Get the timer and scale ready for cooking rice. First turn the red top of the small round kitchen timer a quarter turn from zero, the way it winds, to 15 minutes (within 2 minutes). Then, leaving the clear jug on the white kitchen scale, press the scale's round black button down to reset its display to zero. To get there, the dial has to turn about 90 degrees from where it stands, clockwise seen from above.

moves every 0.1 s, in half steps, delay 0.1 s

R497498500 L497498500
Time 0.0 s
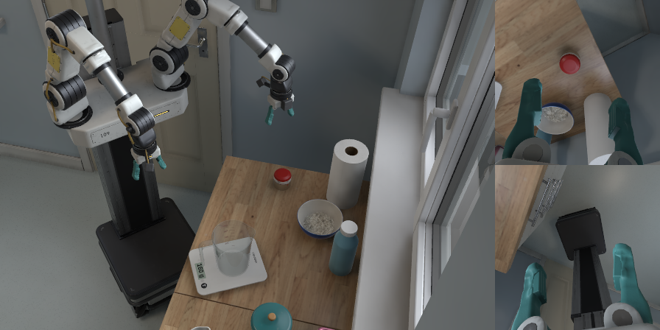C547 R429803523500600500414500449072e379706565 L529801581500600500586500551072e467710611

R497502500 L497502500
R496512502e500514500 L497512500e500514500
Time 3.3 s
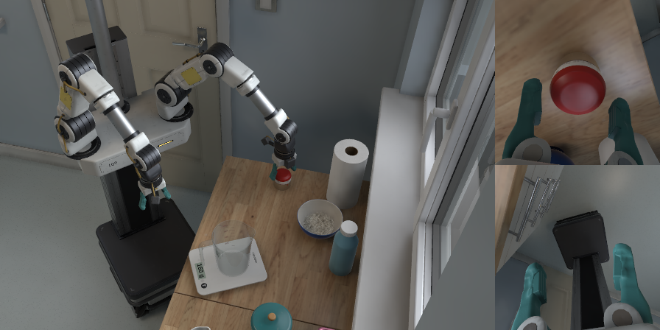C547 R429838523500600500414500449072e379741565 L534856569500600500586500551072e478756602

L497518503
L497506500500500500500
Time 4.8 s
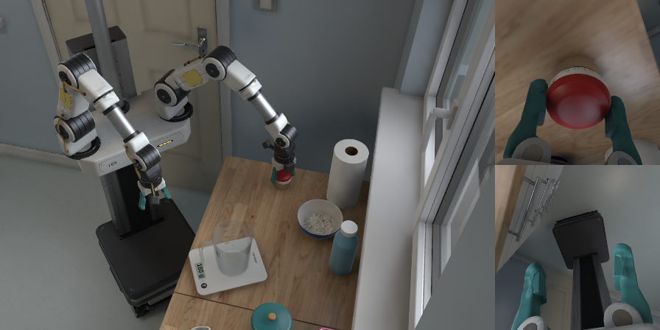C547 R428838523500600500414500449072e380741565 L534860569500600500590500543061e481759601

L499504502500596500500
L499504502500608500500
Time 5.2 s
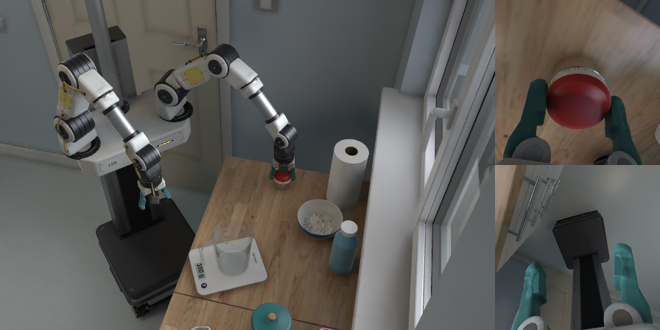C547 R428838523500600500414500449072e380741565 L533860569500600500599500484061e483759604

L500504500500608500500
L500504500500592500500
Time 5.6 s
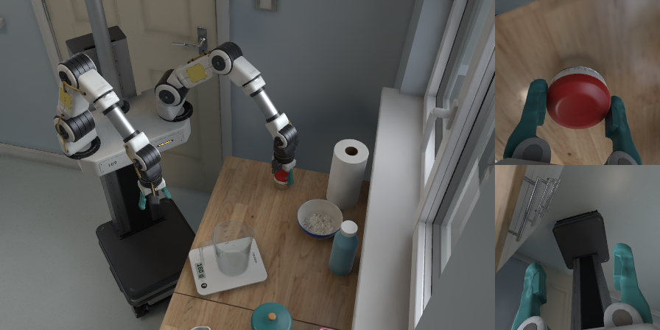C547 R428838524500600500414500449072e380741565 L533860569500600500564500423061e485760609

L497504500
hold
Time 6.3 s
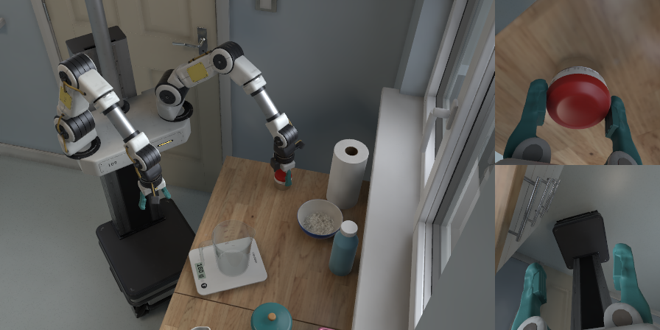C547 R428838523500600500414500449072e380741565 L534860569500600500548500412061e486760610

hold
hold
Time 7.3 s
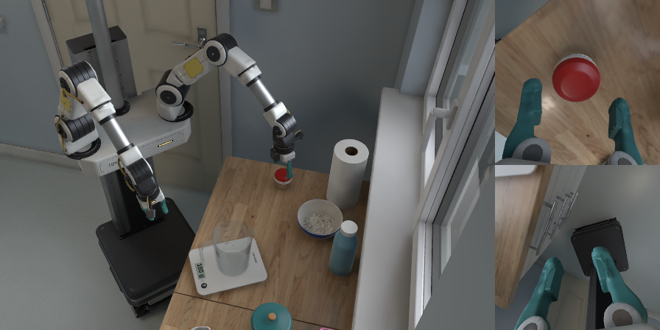C547 R433841511518598501412517456027e381743558 L534846569504600498548496412072e479753613

R524514413501516459500 L500432500493500489500
R527514416501516459500 L499454502494500492500
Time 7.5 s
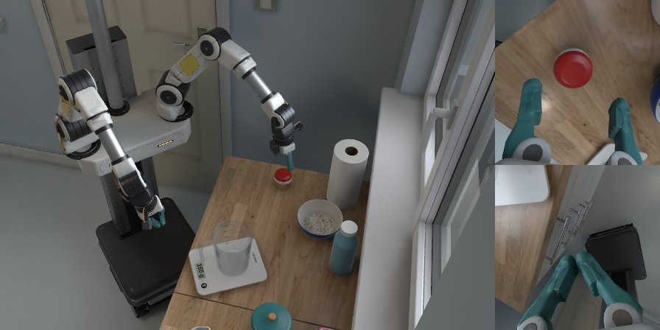C547 R435842502531595502413529461000e381746552 L534838569508600495547492412072e475749615

R529512420501516459500 L497474500
R531512424501516459500 L499488502498500499500
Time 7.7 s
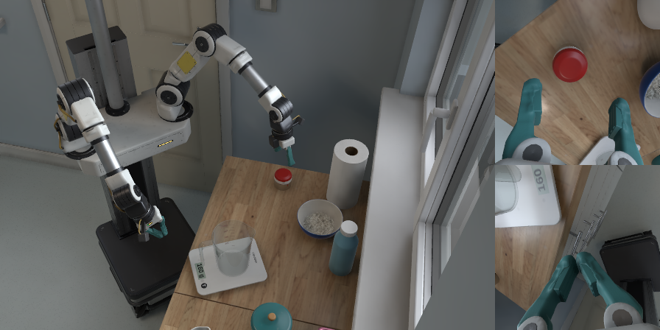C547 R438844494543590500415541466000e380750546 L534833569512599493547489412072e472747616

R535510428501516459500
R540510432501516459500 L499498502
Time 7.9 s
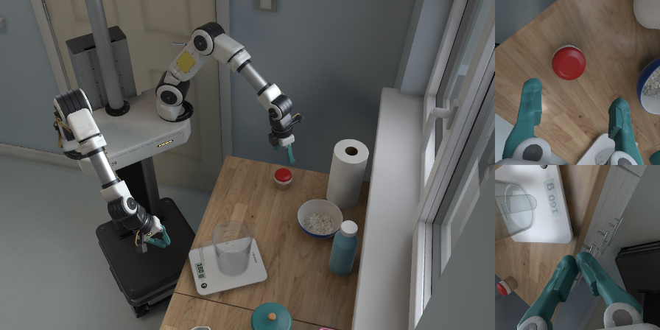C547 R441845486555584499420552471000e378754539 L534831569512599493547488412072e471747616

R548510431501516462500
R564514425500514469500
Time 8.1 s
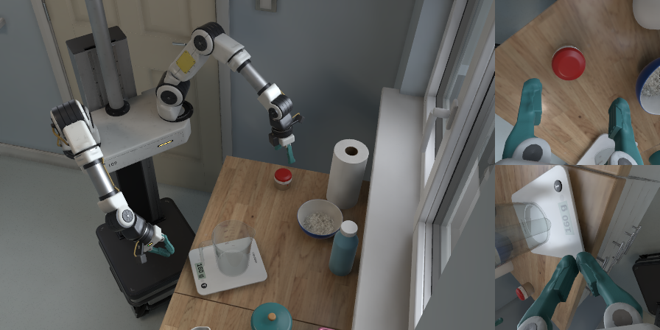C547 R446847479565576496426563475000e376759533 L534831569512599493547488413072e471746616

R575516427501512474500
R579516438500508479500
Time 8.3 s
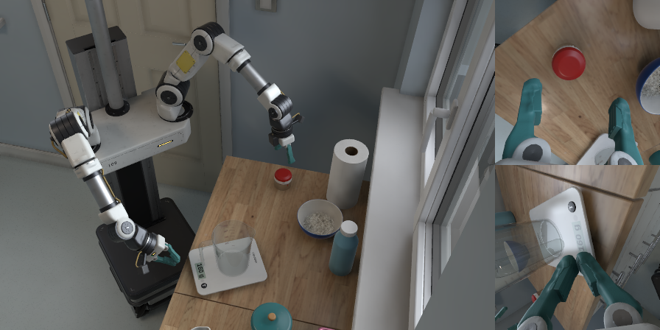C547 R451848472573568493432570479000e377766527 L534831569512599493547488413072e471746616

R567512455500508482500
R549506473500506487500
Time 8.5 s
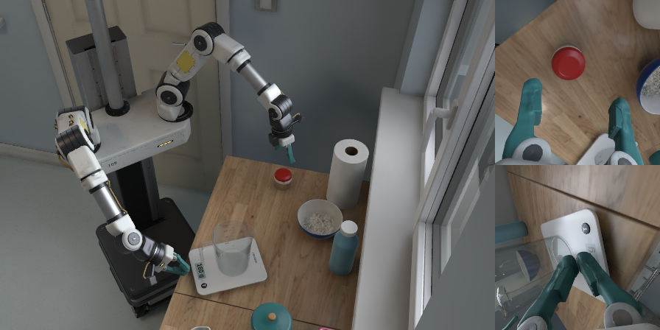C547 R460850465577563492436575482000e380775523 L534831568512599493547488412072e471746616

R529502488
R511500496498502496500
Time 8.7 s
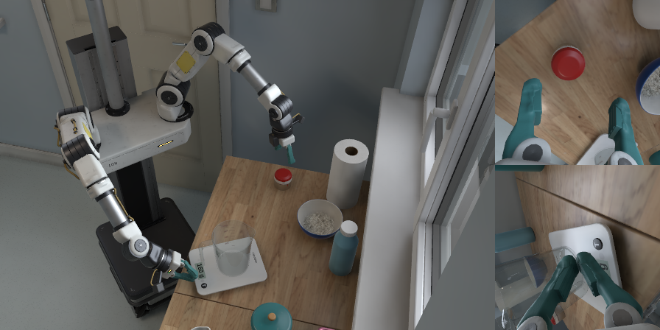C547 R465851462580560491439578483000e383780521 L534831568512599493547488412072e471746616

hold
R499498502
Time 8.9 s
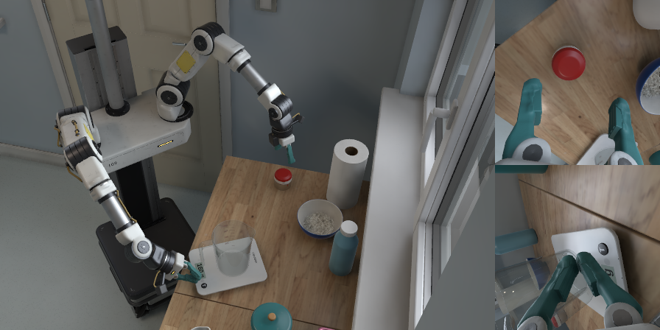C547 R467851461580559490440578483000e384782521 L534831569512599493547488413072e471746616

hold
hold
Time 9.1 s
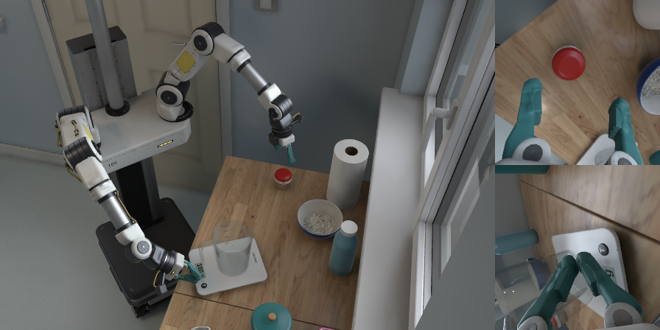C547 R467851461580559490441579483000e383782521 L534831569512599493547488413072e471746616

hold
R497496503 L496498502
L496496502
hold
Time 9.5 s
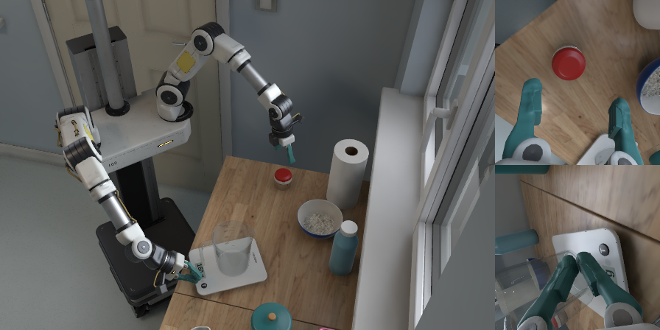C547 R467851462580559490441579483000e383781521 L534831569512599493547488412072e471746616

hold
hold
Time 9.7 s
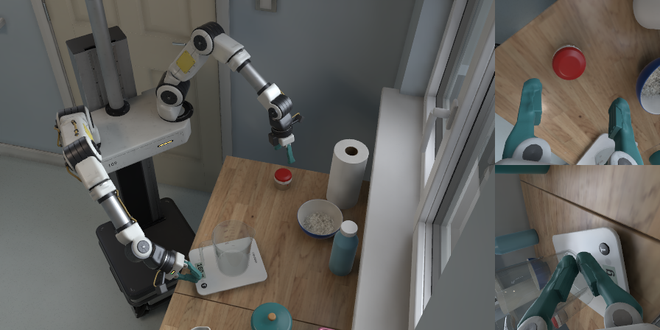C547 R467851462580559490441579483000e383781521 L534831569512599493547488413072e471746616

R505506504
R512516505
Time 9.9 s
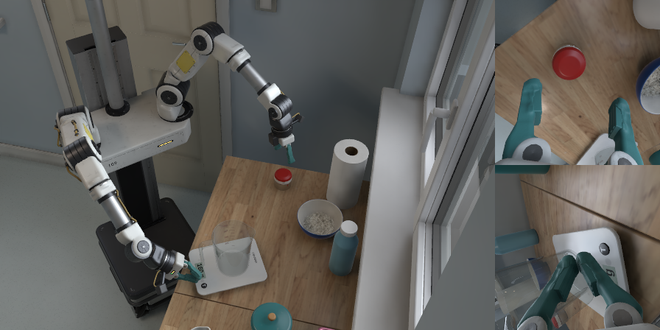C547 R467851462580559490441579483000e383781521 L534831569512599493547488412072e471746616

R520526507
R523534507
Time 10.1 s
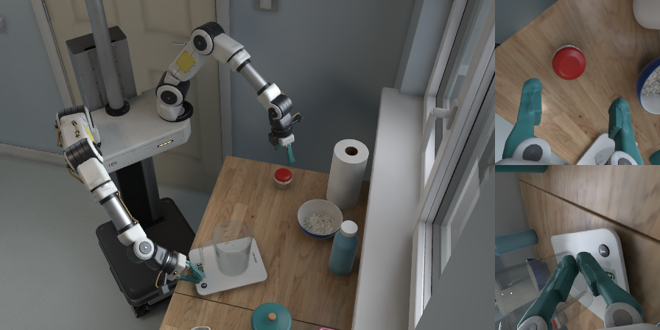C547 R468853462580559490441579483000e384783521 L534831569512599493547488413072e471746616

R517534504
R506528502
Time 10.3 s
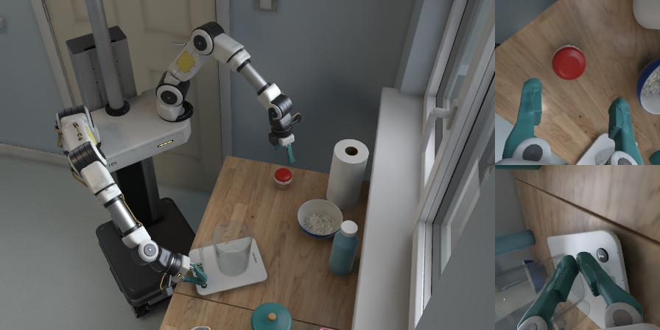C547 R471857463580559490441579483000e386786521 L534831569512599493547488412072e471746616

R500522503
R497520503
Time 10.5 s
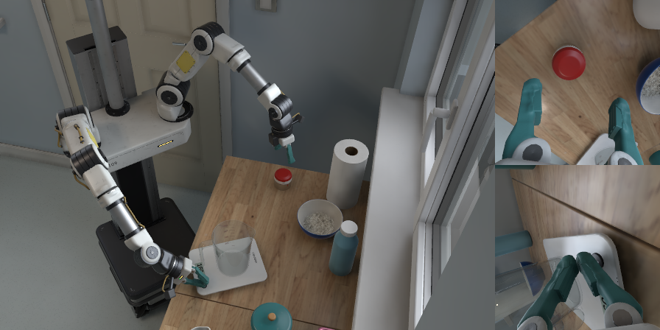C547 R472860463580559490441579483000e387789520 L534831569512599493547488412072e471746616

R499512502
hold
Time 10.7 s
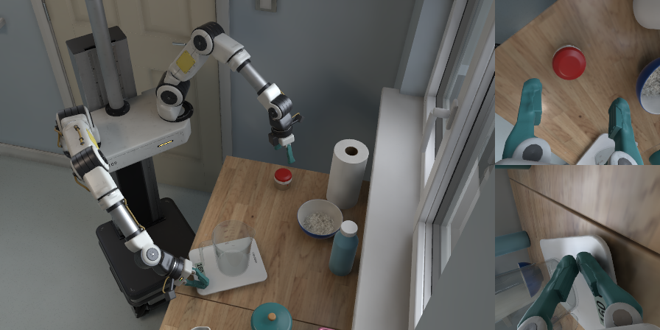C547 R472862463581558490441579483000e387790520 L534831569512599493547488413072e471746616

hold
hold
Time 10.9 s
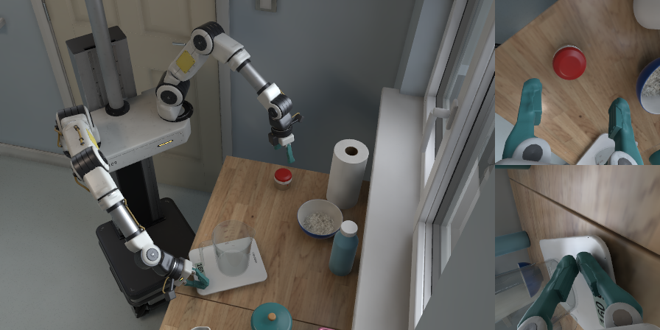C547 R472862463581558490441579483000e387791520 L534831569512599493547488413072e471746616

R499492502
R496480502
R485458503
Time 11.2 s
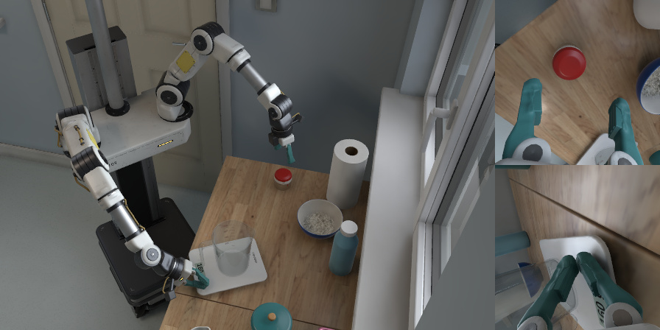C547 R472862463580558490441579483000e387790520 L534831569512599493547488412072e471746616

R468442504500500500540e484446510
R447432497500500500540
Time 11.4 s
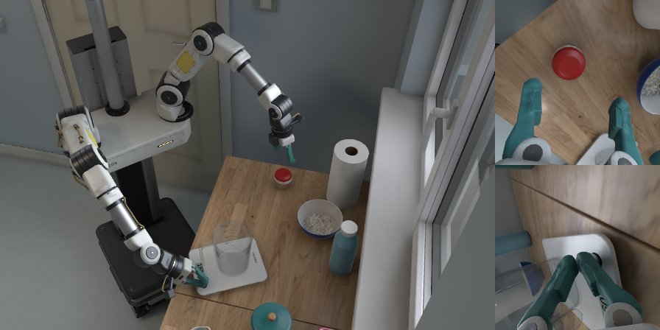C547 R471858463580559490441579483000e386787520 L534831568512599493547488412072e471746616

R431430488500500500540
R429436482500500500540
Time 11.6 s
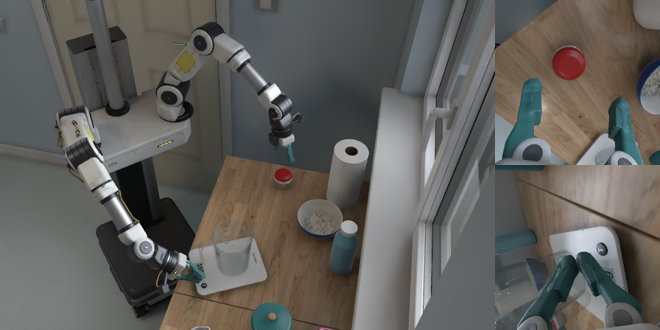C547 R466852463580559489441579483002e383781521 L534831569512599493547488412072e471746616

R436446480500498500540
R453462484500498500529
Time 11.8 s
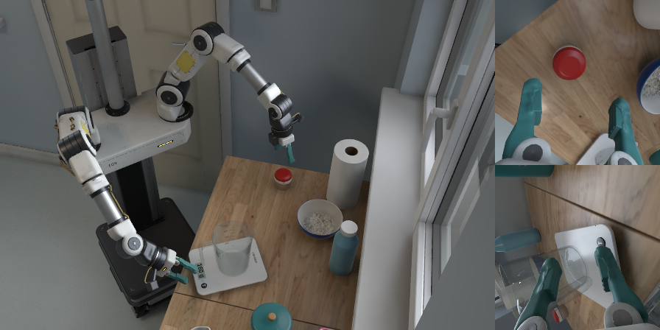C547 R459846461580559489440579483042e379775522 L534831569512599493547488413072e471746616

R469476490
hold
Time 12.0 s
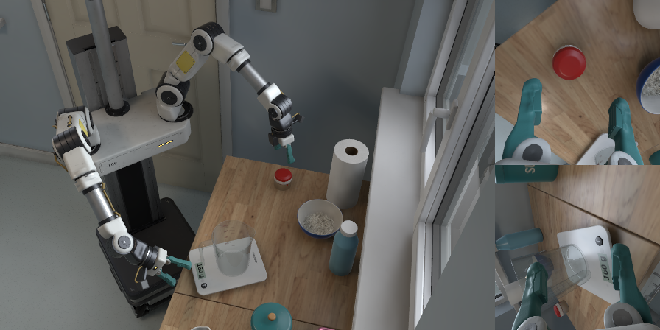C547 R454842459580559490441578483071e377773523 L534831569512599493547488412072e471747616

R494494500
R497496500
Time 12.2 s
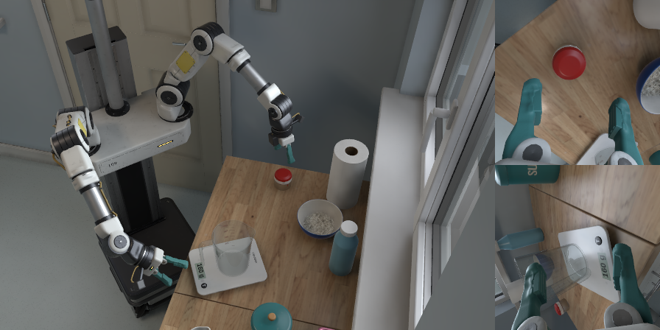C547 R453840458580559490441579483071e376772523 L534831569512599493547488412072e471747616

hold
hold
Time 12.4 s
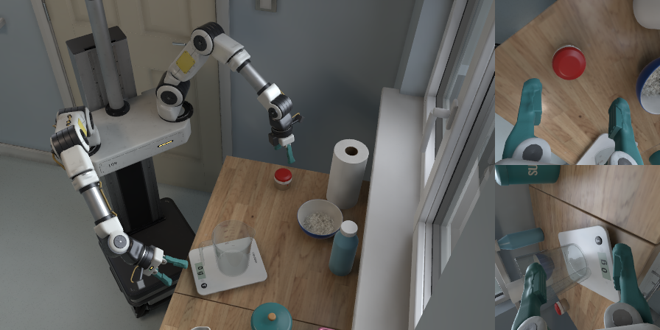C547 R453840458580559490441579483071e376772523 L534831569512599493547488412072e471747616

hold
hold
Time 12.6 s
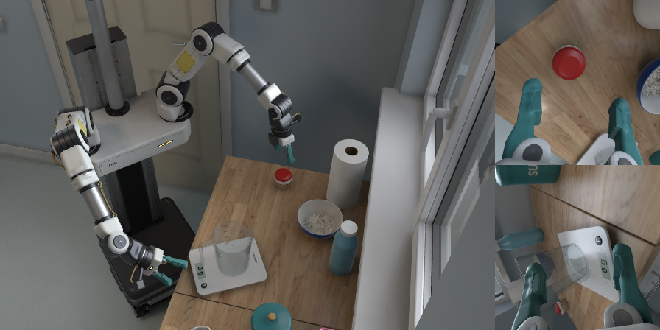C547 R453840458580559490441579483071e376772523 L534831569512599493547488412072e471746616

hold
hold
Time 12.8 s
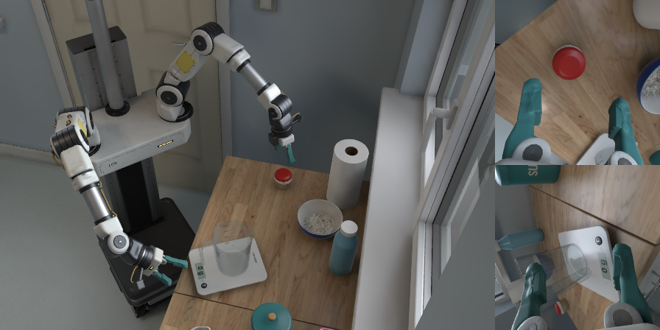C547 R453840458580559490441579483071e376772523 L534831569512599493547488412072e471746616

hold
hold
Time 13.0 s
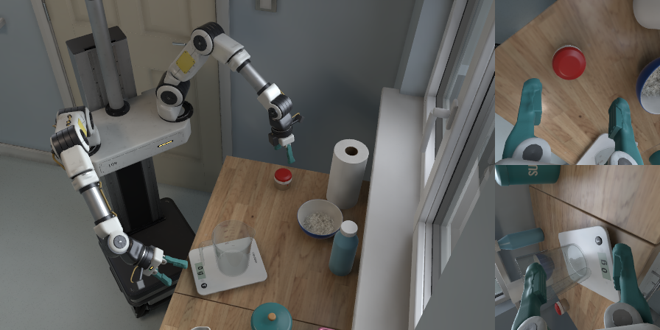C547 R453840458580559490441579483071e376772523 L534831569512599493547488412072e471746616

hold
hold
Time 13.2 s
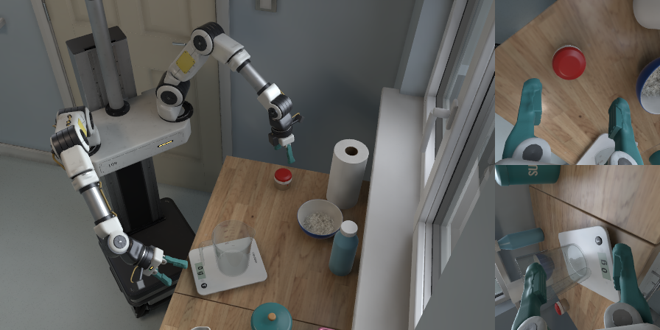C547 R453840458580559490441579483071e376772523 L534831569512599493547488412072e471746616

hold
hold
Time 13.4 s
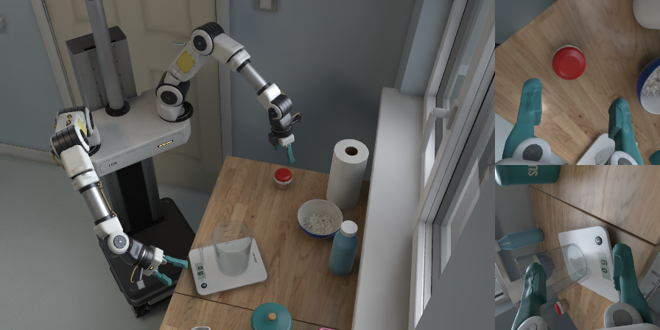C547 R453840458580559490441579483071e376772523 L534831569512599493547488412072e471746616

hold
hold
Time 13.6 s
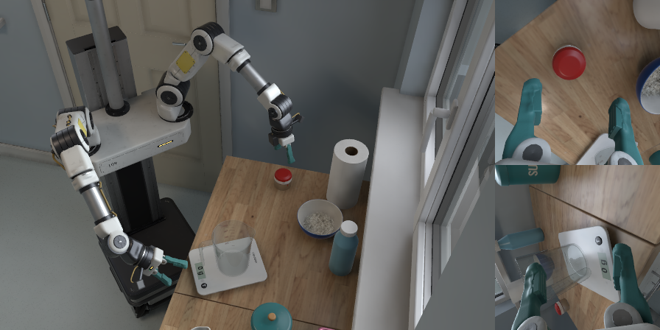C547 R453840458580559490441579483071e376772523 L534831569512599493547488412072e471746616

done
